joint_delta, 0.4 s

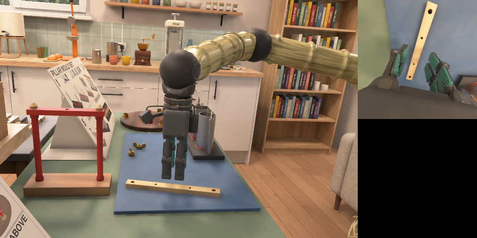R joints 100 2 79 74 103 83 -113, 776 232 74, -1 -1 -100, 6 -100 1, 50. Torso joints 530. Camera 692 850 378, 13 -95 -28, -99 -15 7

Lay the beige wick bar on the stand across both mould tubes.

R493500494503489487500500
